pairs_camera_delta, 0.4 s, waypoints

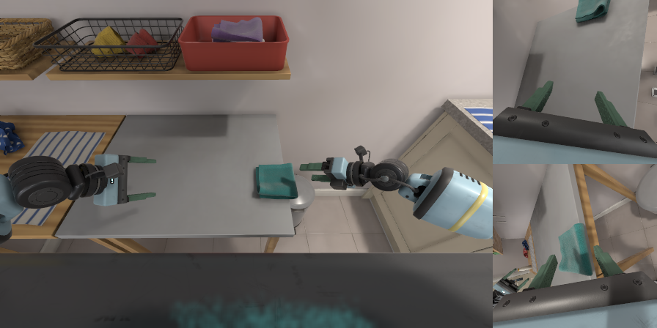R 206 29 617, -68 2 74, 66 45 60, 70. L -263 38 520, 48 3 88, 0 100 -4, 80. Base. Head 0 52. Camera 583, 0 -62 -79

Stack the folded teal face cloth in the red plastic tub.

R: position x=+9 y=+20 z=+26 rotation rx=-0.1 ry=-7.1 rz=+6.2 grip=+4 | L: position x=+0 y=+0 z=+0 | base forward=+0 left=+0 turn_left=+0.0 | head pan=+0.0 tilt=-0.1
